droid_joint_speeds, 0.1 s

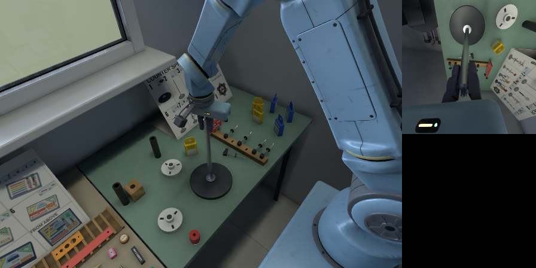R joints -12 28 -17 116 1 43 47, 503 -6 278, 0 0 -100, 94 33 0, 15. Torso joints 574. Base. Camera 126 354 738, 54 -49 -69, -73 -68 -8

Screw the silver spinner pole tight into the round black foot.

[-0.40, 0.08, -0.58, 0.02, 0.48, 0.07, 1.57, 1.00, 0.000, 0.000, 0.000, 0.00]
